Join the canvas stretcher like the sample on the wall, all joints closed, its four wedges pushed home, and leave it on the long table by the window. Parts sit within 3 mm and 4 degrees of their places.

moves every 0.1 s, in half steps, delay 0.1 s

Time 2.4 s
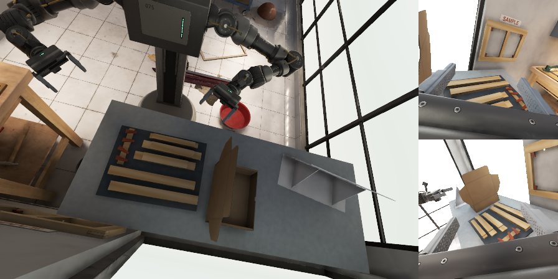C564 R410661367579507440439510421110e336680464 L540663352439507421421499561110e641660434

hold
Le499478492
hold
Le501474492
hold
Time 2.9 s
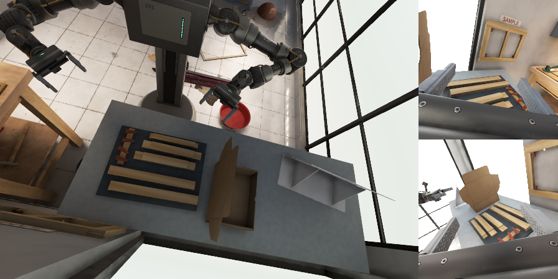C564 R410661367579507440439510421110e336680464 L540663352439507421421499561110e642655432

Le501480494
hold
Le502482496
hold
Le501480492
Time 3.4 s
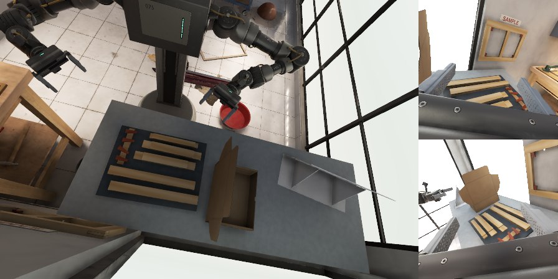C564 R410661367579507440439510421110e336680464 L540664352439507421421499561110e642651431

hold
Le499482490
Re500500502 Le499482492
Le499480492
Re498500500 Le499482492
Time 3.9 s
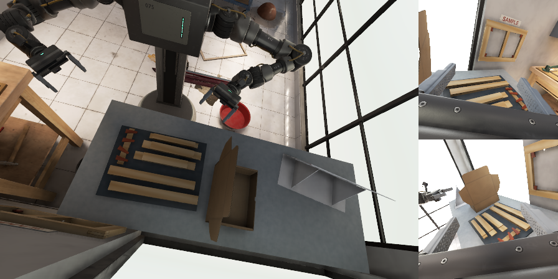C564 R410661367579507440439510421110e336680464 L540663352439507421421499561110e642646430

hold
Le499484494
hold
hold
hold
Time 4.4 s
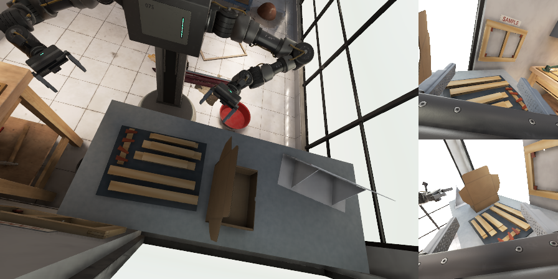C564 R410660367579507440439510421110e336679465 L540663352439507421421499561110e641643428

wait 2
Re492486503
Re481458512
Re475438516
Re477430514
Re481436510
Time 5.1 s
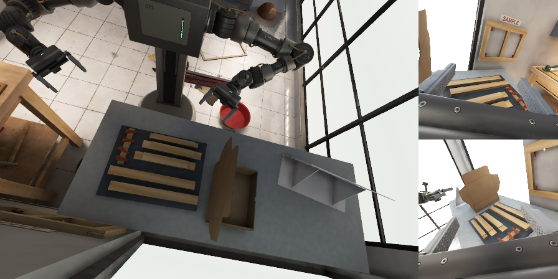C564 R410660367580507440439510421110e333673466 L540663352439507421421499561110e641643428

Re485440507
R500500500e487448507
Re492456501
Re494464499
Re494466501
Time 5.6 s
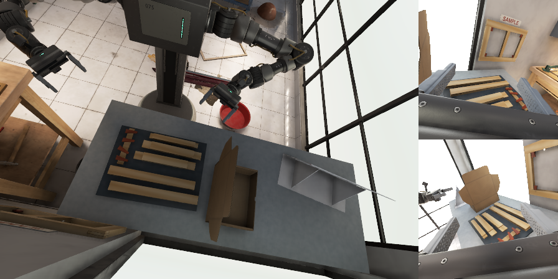C564 R410661367579507440439510421110e330659468 L540663352439507421421499561110e641643428

Re496470498
Re496472500
hold
Re498480496
Re498478496
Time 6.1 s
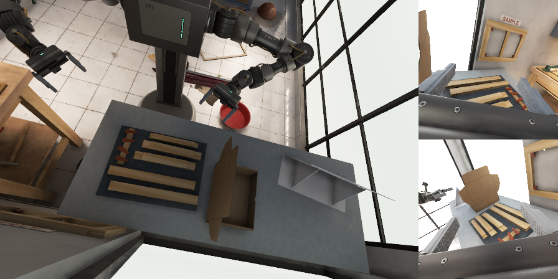C564 R410660367579507440439510421110e329652468 L540663352439507421421499561110e641643428

hold
Re498482498
hold
hold
hold
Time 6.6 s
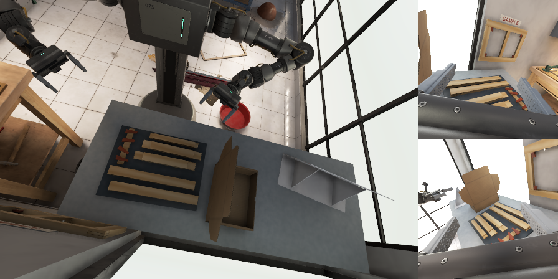C564 R410660367579507440439510421110e328648467 L540663352439507421421499561110e641643428

hold
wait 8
R500498500
R500492500e500492500 L500492500e500492500
R500478500e500478500 L500478500e500478500
R500464502e500462500 L500462500e500462500
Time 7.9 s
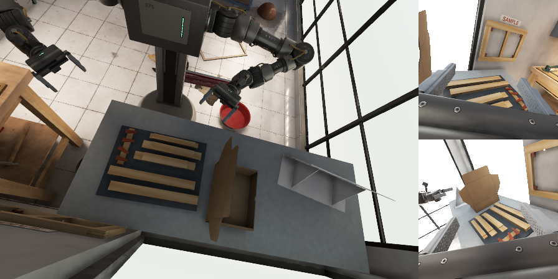C564 R410660367579507440439510421110e328648467 L540663352439507421421499561110e641642428

R500450502e500456502 L500450500e502456502
R500446502e500456502 L500446502e502456504
R500448500e500456500 L500448502e502454504
R500456500e500456500 L500456500e500456500
R500458500e500458500 L500460500e500458500
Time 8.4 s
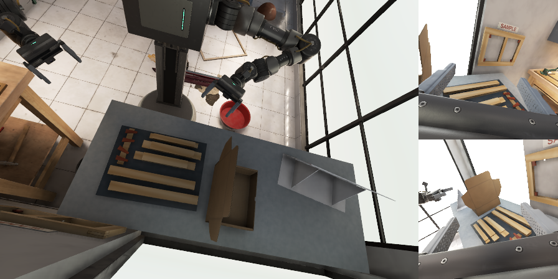C564 R410649367579507440439510421110e328638467 L540652352439507421421499561110e641632429

R500462500e500462500 L500462500e500462500
R500460500e500462500 L500462500e500464500
R500462500e500462500 L500462500e500462500
R500462500e500462500 L502462500e500462500
R500460500e500458500 L500458500e500456500
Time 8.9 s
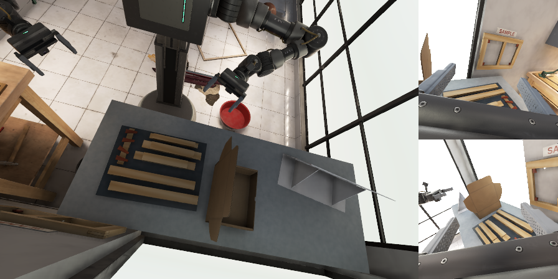C564 R410638367579507440439510421110e328628467 L540641352439507421421499561110e641623429

R500460500e500458500 L500460500e500458500
R500460500e500462500 L500462500e500462500
R500464500e500466500 L500466500e500466500
R500468500e500466500 L500466500e500466500
R500470500e500468500 L500468500e498468498
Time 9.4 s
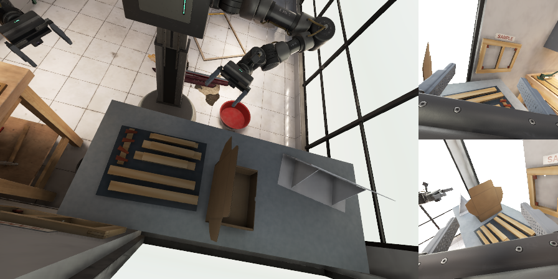C564 R410630367579507440439510421110e328619467 L540633352439507421421499561110e641613429

R500476500e500466498 L500476500e498468496
Re500478498 Le499480494
hold
L500500500
hold
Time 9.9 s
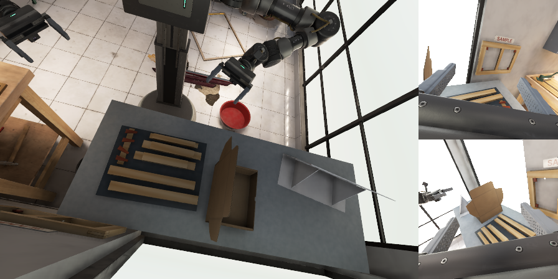C564 R410626367579507440439510421110e328613467 L540629352439507421421499561110e641608428

hold
hold
B502500493
B506500478
R498500500 L498500498 B511500459
R494502497 B515499445
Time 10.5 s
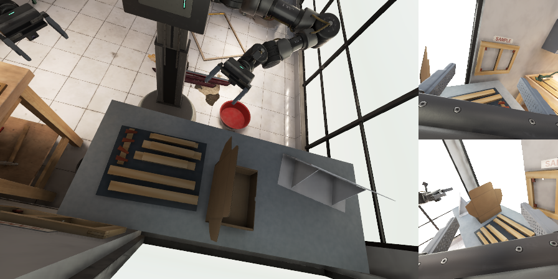C564 R408625368578507438437509423110e328613470 L537628350437507423423499563110e640608423

L492500495 B517499439
R494502499 L492500497 B517499442
B514499453
L504500502 B509500470
R508496503 L510498505
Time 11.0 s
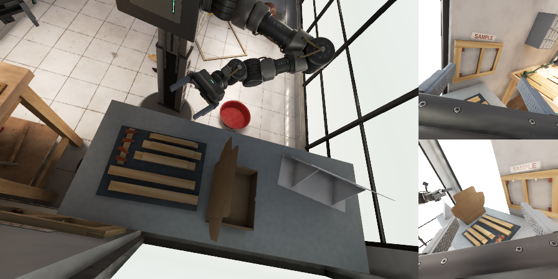C564 R383626378564507423423510437110e326613495 L506629334423507437437499578110e622607386

R510496501 L512498505
hold
R502498500
hold
hold
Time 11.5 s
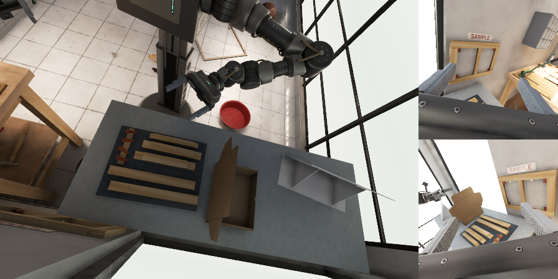C564 R382625380562507422422510438110e326613497 L505628334421507439438499579110e621608383

hold
hold
hold
hold
hold
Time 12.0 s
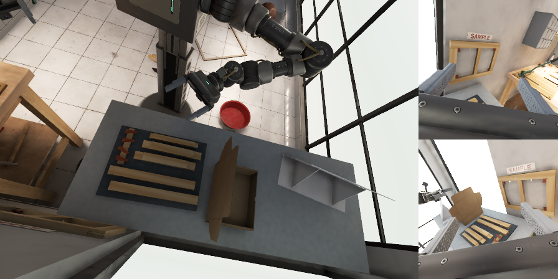C564 R382625380562507422422510438110e326613497 L504628334421507439438499579110e621608383

R510518481506500505460 L491526489501508486460
R524538460509498509460 L482554476504516472460e491498485
R538558435515498511460 L477572462505524460460
R545570420519498514460 L476578454508526455460
R550572412523498518460 L478562456508524459470
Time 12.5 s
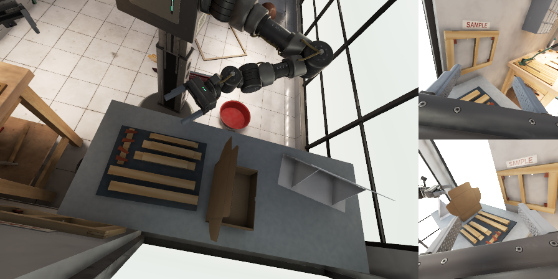C564 R386631374563514423422509438093e326616488 L501636331418520446446506584085e619607381

R552568414522500520460 L481546464507520464500
R556560415524500522460e520498365 L483550470507520466500
R560554415524500522460e528490364 L485566469507520466500
R557560417522500522464e535490371 L487590467509518469500
R553574424520500520500 L489610467508516473500
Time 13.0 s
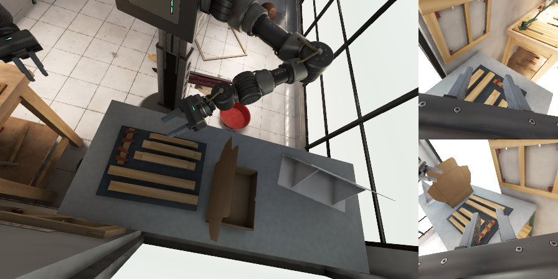C564 R399647353559538429421509439021e329618458 L496651321420548463466515593055e608600369

R543590440517500518500 L490618471506514476500
R536602455513500513500 L490622475506514476500
R531610465511500511500 L492618477506514476500
R531612467511500511500 L492616475506516476500
R529612464509502511500 L493614465506518472500e420538453
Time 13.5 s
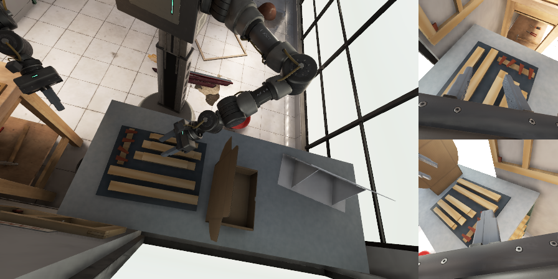C564 R409669338554554436421506439000e339623436 L494679314428566477482514597055e593604356

R529612464509502511500 L494614457509520467500
R529614464509500511500 L494612451511522463500
R529610464511500511500 L494608451511524461500
R533608463511500513500 L498604452511522463500e361548464
R540604461511500513500 L500596456511520467500e361558478
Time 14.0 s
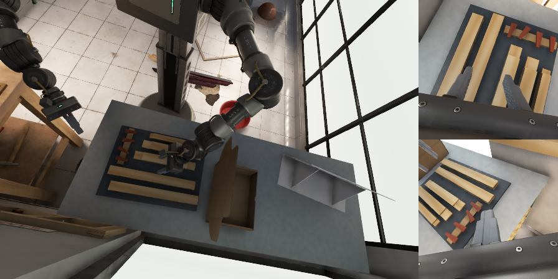C564 R417696329548564441420504440000e351634422 L493707304446584495503508600055e568612345

R544596458511500515500 L501578464508514475500e382560490
R546588458511500515500 L496554474504510482500e410548500
R533576465509500513500 L497528488
R520570478507502511500 L498510496500502496500
R507558489
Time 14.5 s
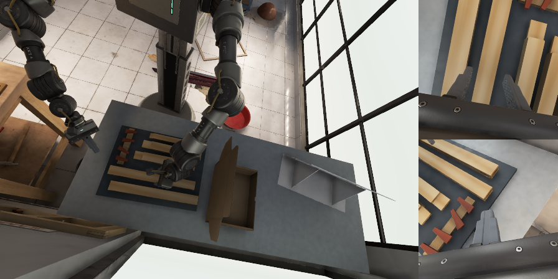C564 R426719319541574447421501439000e372643408 L492724297463593506515500599055e543624342

R502550496502502502500
R498530498
hold
hold
hold
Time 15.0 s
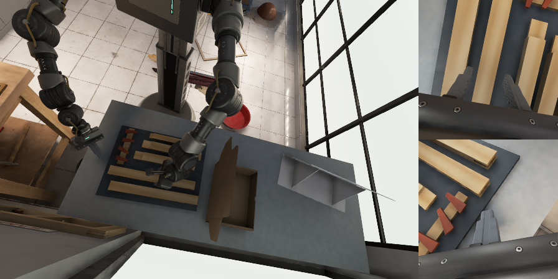C564 R427729318539576448420500440000e380647406 L492724296463593506515500599055e542624342

hold
R500500500
R500504500
R506518501
R510534499
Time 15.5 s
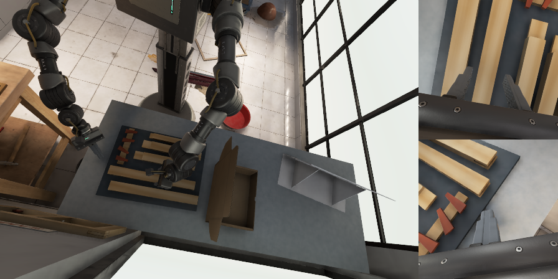C564 R427730318539576448420500440000e380648406 L492723296463593506515500599055e542624342

R516538499
R518532498500500502500
R524518496
R528508496
R530500497
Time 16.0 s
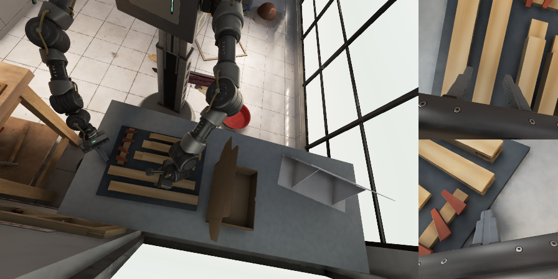C564 R431737317538577448420500440000e387652405 L492724296463593506515500599055e542624342

R532500497
R530500497
R530500497
R528500496
R526498496
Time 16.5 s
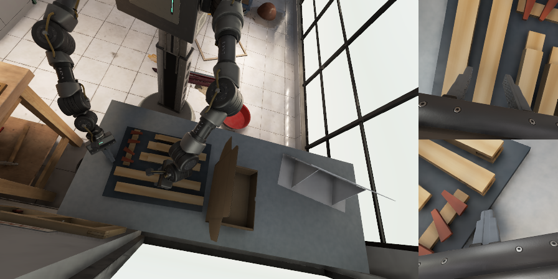C564 R438737316538577448420499440000e392652403 L492723296463593506515500599055e542624342

R514488499
R496474502
R484450503
R480434504500500500533
R479424512
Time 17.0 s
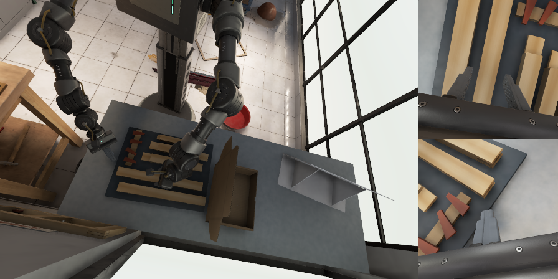C564 R440733316538577448420500440000e390650403 L492724296463593506515500599055e542624342

R478428526
R469436552
R457446575500502498500
R450454594
R447458600e404474564
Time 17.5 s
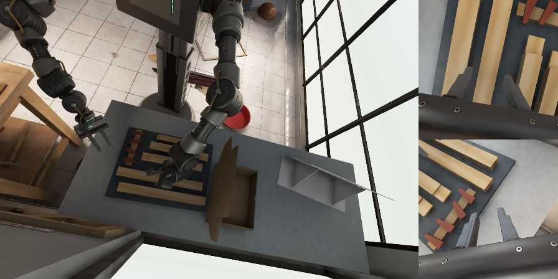C564 R433716325538577448419499441033e371641408 L492724296463593506515500599055e542624342

R449460602500502500500
R449460602
R451460600502502500500
R449460600
R451462598502502500500
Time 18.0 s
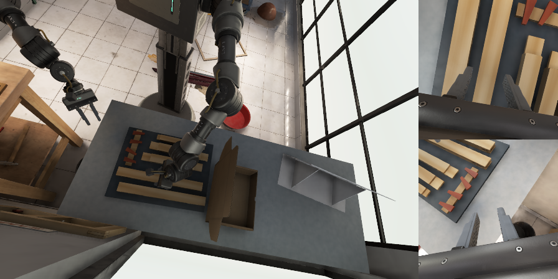C564 R419705351536577447418499443033e349635425 L492724296463593506515500599055e542624342

R454464592
R464472573
R473482552500500498500
R488492527
hold
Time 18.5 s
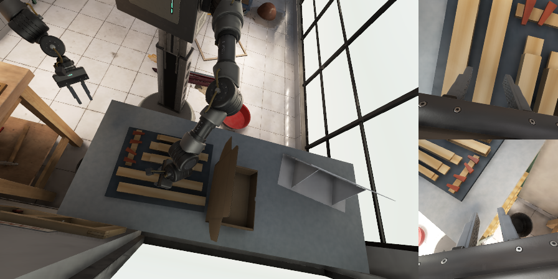C564 R410698370536576447417500444033e336629443 L492723297463593506515500599055e542624342

R500500500
hold
hold
L492518503
L486534505
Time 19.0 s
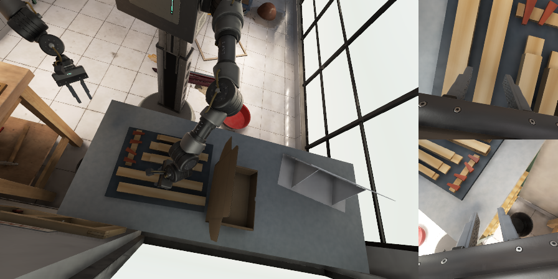C564 R409698370537577447418500443033e336629444 L492724296463593506515500599055e542624342

L481546506
L484542503
L490538501
L494532501
L498520502
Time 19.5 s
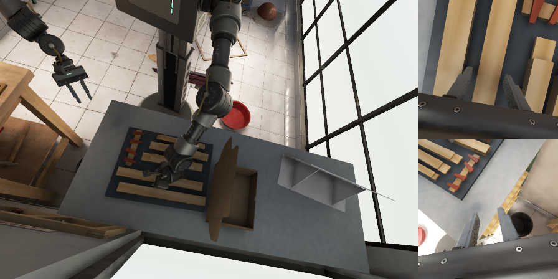C564 R409698370537577447418500443033e336629444 L488733297463593506515500599055e536632344

hold
hold
L500500500500500500460
L500500500500500500460
L500500500500500500460
L502500500500500500460
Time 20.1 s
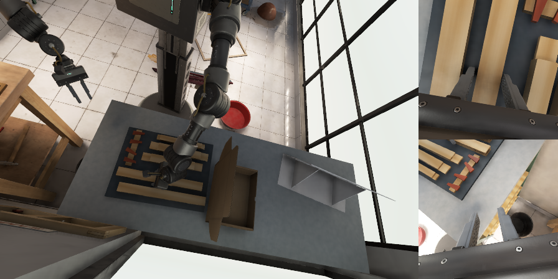C564 R409698370537577447418500443033e336629444 L488735297463593506515500599041e534634345

hold
hold
L500500500
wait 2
L500476500
L500452502
L495432512
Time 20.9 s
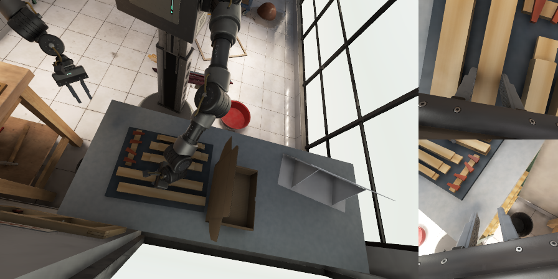C564 R409698370537577447418500443033e336629444 L488733297463593506515500599040e535634345

L487436531
L473454560
L460476585
L451492602500500500500
R500500500 L449496606
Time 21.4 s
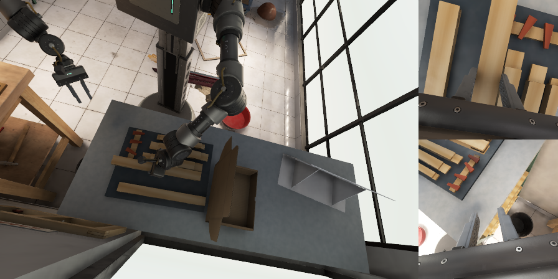C564 R410698370537577447418500443033e336629444 L482722310464593506515500599040e545621342

L448496608
L450496608
L451496606
L450496608
L450498608
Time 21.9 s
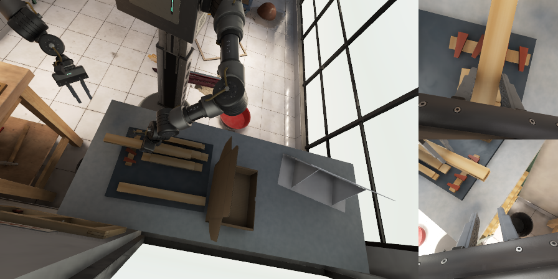C564 R410698370537577447418500443033e336629444 L470721335463593505515500599040e546621342

L448498608
L450498608
L451498606
L451504604
L456514595
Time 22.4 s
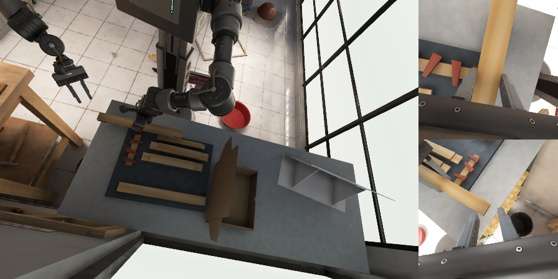C564 R410698370537577447418500443033e336629444 L458721361463593505515500599040e537625342

L468536569
L483558539e469544515
L495564514
L500556502
L502544500500498500500
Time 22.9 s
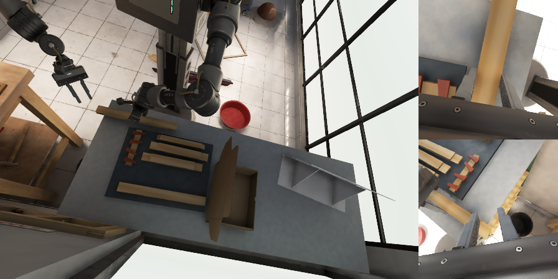C564 R409698370537577447418500443033e336629444 L452732373463593506515500599040e526634346

L502530500
L502518500
hold
L500502500
hold
